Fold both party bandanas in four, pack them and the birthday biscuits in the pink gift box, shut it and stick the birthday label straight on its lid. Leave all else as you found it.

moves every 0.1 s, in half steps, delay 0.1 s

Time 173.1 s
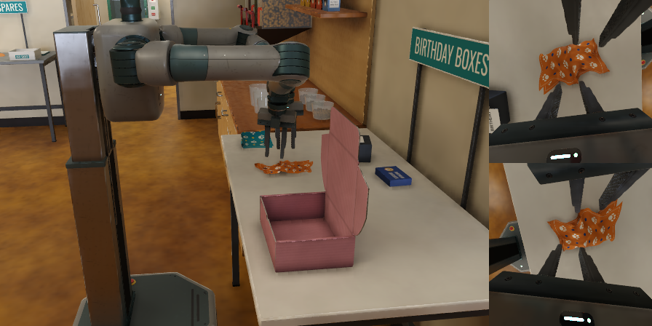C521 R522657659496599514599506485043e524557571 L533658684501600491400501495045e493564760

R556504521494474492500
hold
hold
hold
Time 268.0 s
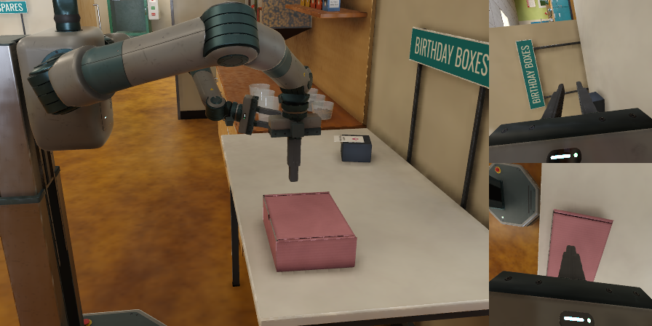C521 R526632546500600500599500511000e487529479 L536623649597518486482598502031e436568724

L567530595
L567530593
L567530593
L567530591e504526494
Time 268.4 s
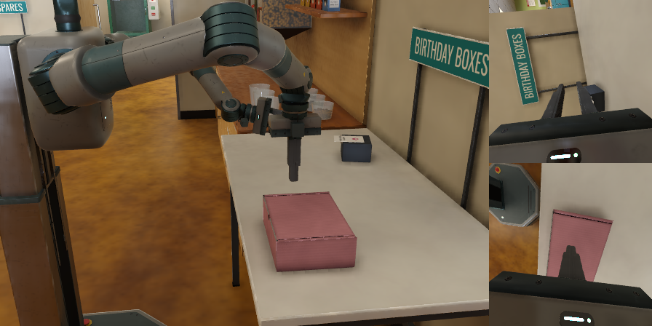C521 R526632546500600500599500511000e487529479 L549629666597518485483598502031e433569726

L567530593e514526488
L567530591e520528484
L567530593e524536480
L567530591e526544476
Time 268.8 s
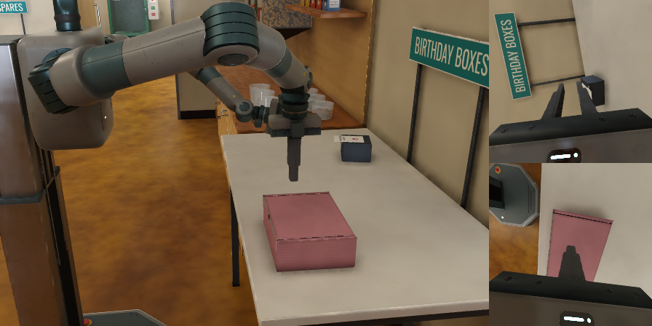C521 R526632546500600500599500511000e487529478 L561635683597517485483598502031e433574725

L569530591502500500500e534548468
L563530587e539544461
L543520561
hold
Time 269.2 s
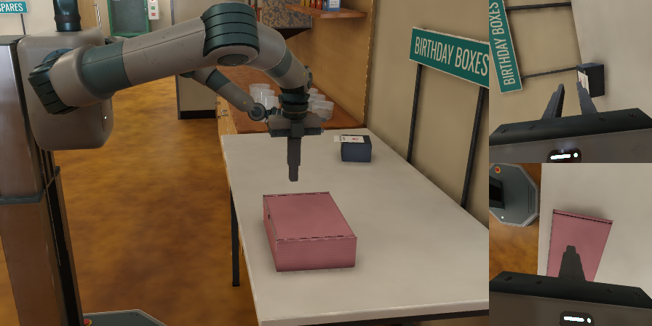C521 R526632546500600500599500511000e487529478 L574641699597517485483598503031e438581720

L504498504
hold
hold
L506522496
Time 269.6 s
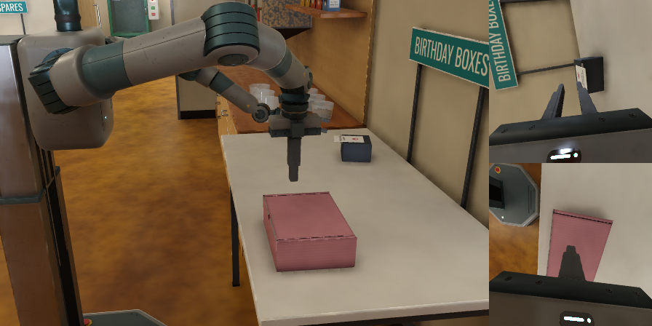C521 R526632546500600500599500511000e487529478 L576642703597518485483598503031e439582718

L514548496
L524562494
L532554494
L542536491
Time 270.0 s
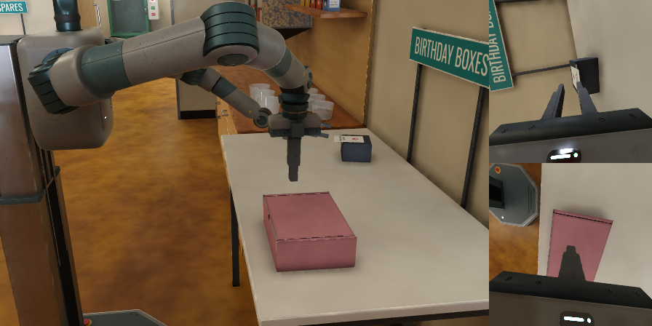C521 R526632546500600500599500511000e487529478 L579649703597518485483598503031e443587714

L546518489
L534502491
hold
hold
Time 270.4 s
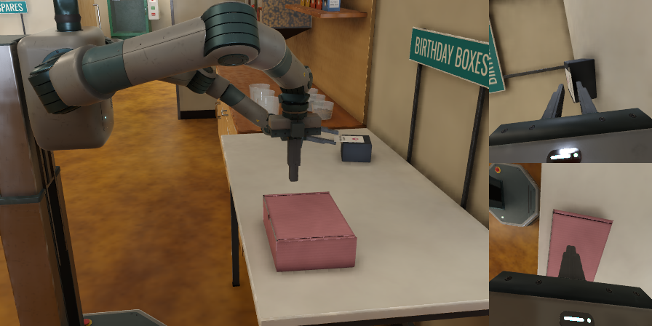C521 R526632546500600500599500511000e487529478 L587654702597518485483598503031e452592704

L496496498500500500469
hold
hold
hold
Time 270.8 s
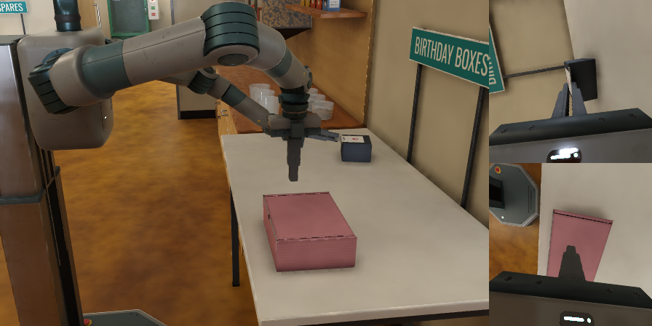C521 R526632546500600500599500511000e487529478 L587654702597518485483598503000e452592704

L498494498
L494480498
L488462498
L478446500
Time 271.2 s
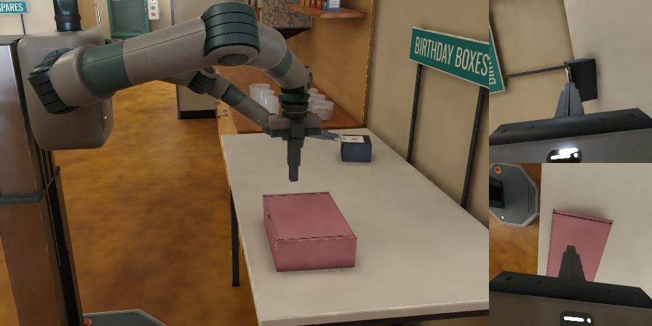C521 R526632546500600500599500511000e487529478 L587653702597518485483598503000e451590706

L466438503
L454430505e455452557
L440428505500500500500
L430424505
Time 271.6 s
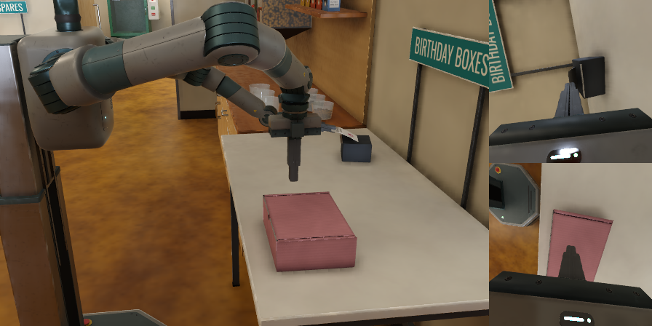C521 R526632546500600500599500511000e487529478 L582644703597518485482598503000e445585714

L426430505
L446448503
hold
hold
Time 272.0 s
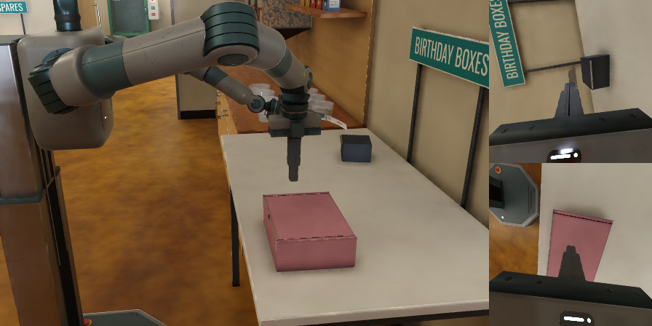C521 R526632546500600500599500511000e487529478 L571633704597518486482598503000e432577725

R500500498
hold
R502498496 L496496490
R524494480 L485494456500498498500e508494496
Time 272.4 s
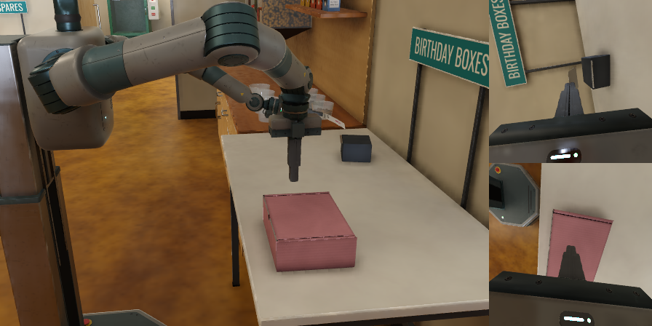C521 R526632546500600500599500511000e487529479 L570632704597518485482598503000e432576725

R551492461500502500500 L475496414e514486494
R575492445502504500500 L468498382500496500500e526480488
R579492441502506500500 L466498370500494500500e534482482
R557494455 L464500369500494500500e544486473
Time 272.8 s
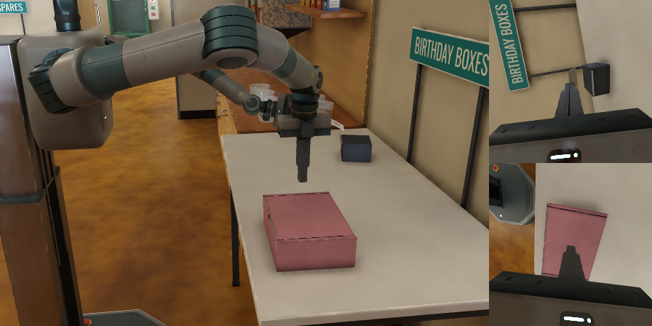C521 R533631541500600500599500510000e487531477 L567632693598517486483599502000e433574725

L464502371500494500500
R506496494 L464500373
L462500371500496500500e553504459
L462500371500496500500
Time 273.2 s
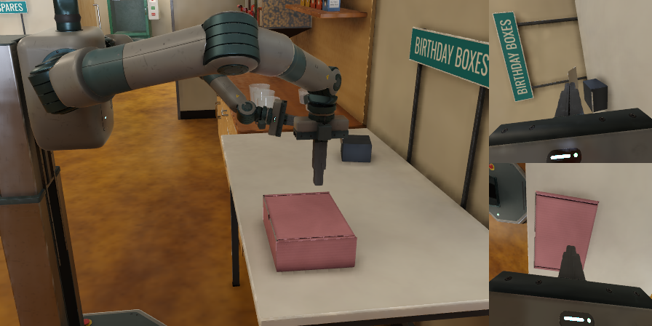C521 R541631536499600501600501509000e487533476 L561632670598517490483599502000e440572720

L464498369500494500500
L466500368e565520437
L464500369500494500500e567522431
L464498371e567526423
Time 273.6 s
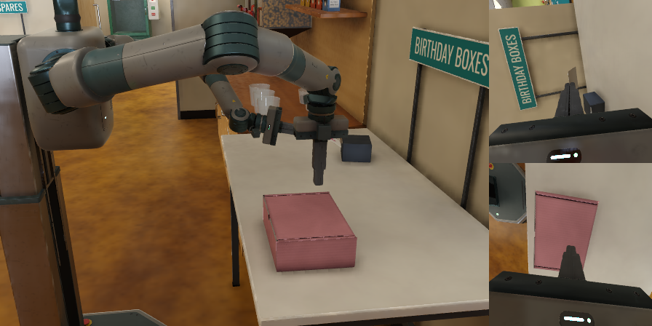C521 R541631536500600500600500509000e487533476 L555633648598518493482598501000e449574712

L464500371500494500500e567532415
L464500371e563536411
L464500371500494500500e563538401
L464500371e558540395
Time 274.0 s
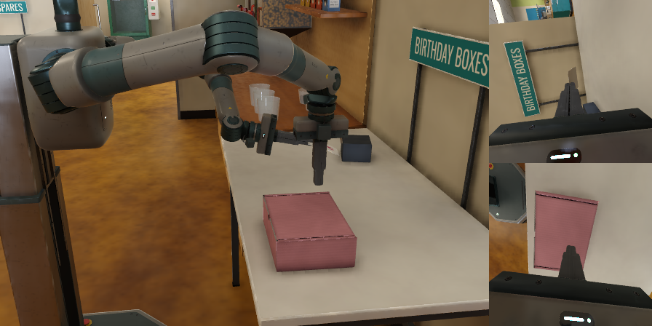C521 R541631536500600500600500509000e487533476 L548633622598518496482598501000e463581694

L464500369500494498500e556540387
L464500371e548542385
L462500371500494500500e542542379
L464498373500494500500e536540375
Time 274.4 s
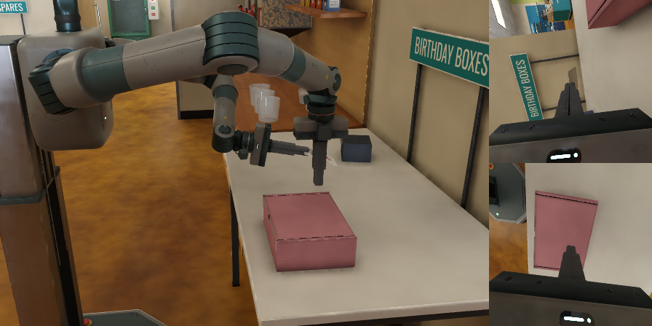C521 R541631535500600500600500509000e487533476 L543633602598517499483599500000e471586679

L462500373500494500500e530540372
L464500373e522538370
L462500373500496500500e514536368
L462500373500496500500e508532366
